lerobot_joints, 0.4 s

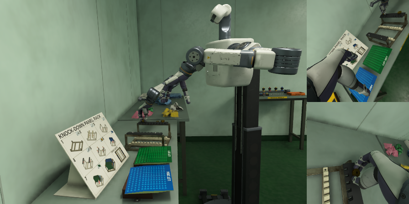R joints 42 46 -67 102 23 -99 115, 514 -307 951, 1 1 -100, 44 -90 -1, 18, tips 15 29 124, 24 63 125, 6 62 125, -10 43 56, -22 41 51. L joints 55 77 -51 116 95 -61 -17, 476 295 1174, 0 0 -100, -64 77 0, 96, tips 15 12 123, 21 -106 124, 4 -106 125, -13 -107 122, -28 -104 102. Torso joints 873. Base. Camera 816 1234 1336, -24 -96 -16, -97 25 -5
{"right_j1.pos": 42.3, "right_j2.pos": 46.3, "right_j3.pos": -67.0, "right_j4.pos": 102.1, "right_j5.pos": 23.4, "right_j6.pos": -98.6, "right_j7.pos": 115.0, "right_grip.pos": 19, "right_thumb_x.pos": 14.5, "right_thumb_y.pos": 29.1, "right_thumb_z.pos": 123.9, "right_index_x.pos": 23.7, "right_index_y.pos": 62.8, "right_index_z.pos": 124.7, "right_middle_x.pos": 6.1, "right_middle_y.pos": 62.2, "right_middle_z.pos": 125.0, "right_ring_x.pos": -9.9, "right_ring_y.pos": 42.6, "right_ring_z.pos": 55.9, "right_little_x.pos": -21.8, "right_little_y.pos": 41.3, "right_little_z.pos": 51.1, "left_j1.pos": 54.9, "left_j2.pos": 77.4, "left_j3.pos": -51.3, "left_j4.pos": 115.7, "left_j5.pos": 95.5, "left_j6.pos": -61.0, "left_j7.pos": -16.7, "left_grip.pos": 100, "left_thumb_x.pos": 15.1, "left_thumb_y.pos": 12.0, "left_thumb_z.pos": 123.1, "left_index_x.pos": 21.1, "left_index_y.pos": -105.7, "left_index_z.pos": 124.2, "left_middle_x.pos": 4.0, "left_middle_y.pos": -106.2, "left_middle_z.pos": 125.3, "left_ring_x.pos": -12.5, "left_ring_y.pos": -106.9, "left_ring_z.pos": 121.5, "left_little_x.pos": -28.1, "left_little_y.pos": -104.4, "left_little_z.pos": 102.2, "t1.pos": 872.8, "forward.pos": 0.0, "left.pos": 0.0, "turn_left.pos": 0.0}

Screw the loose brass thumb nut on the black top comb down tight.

{"right_j1.pos": 43.1, "right_j2.pos": 42.5, "right_j3.pos": -65.6, "right_j4.pos": 97.9, "right_j5.pos": 25.5, "right_j6.pos": -105.9, "right_j7.pos": 122.7, "right_grip.pos": 3, "right_thumb_x.pos": 17.6, "right_thumb_y.pos": 47.6, "right_thumb_z.pos": 117.9, "right_index_x.pos": 22.7, "right_index_y.pos": 56.8, "right_index_z.pos": 122.7, "right_middle_x.pos": 5.9, "right_middle_y.pos": 52.6, "right_middle_z.pos": 121.0, "right_ring_x.pos": -10.0, "right_ring_y.pos": 42.7, "right_ring_z.pos": 56.2, "right_little_x.pos": -21.0, "right_little_y.pos": 40.5, "right_little_z.pos": 51.8, "left_j1.pos": 55.0, "left_j2.pos": 77.3, "left_j3.pos": -51.3, "left_j4.pos": 115.6, "left_j5.pos": 95.6, "left_j6.pos": -61.1, "left_j7.pos": -16.7, "left_grip.pos": 100, "left_thumb_x.pos": 15.1, "left_thumb_y.pos": 12.0, "left_thumb_z.pos": 123.1, "left_index_x.pos": 21.1, "left_index_y.pos": -105.7, "left_index_z.pos": 124.2, "left_middle_x.pos": 4.0, "left_middle_y.pos": -106.2, "left_middle_z.pos": 125.3, "left_ring_x.pos": -12.5, "left_ring_y.pos": -106.9, "left_ring_z.pos": 121.5, "left_little_x.pos": -28.1, "left_little_y.pos": -104.4, "left_little_z.pos": 102.2, "t1.pos": 872.0, "forward.pos": 0.0, "left.pos": -0.1, "turn_left.pos": 0.0}
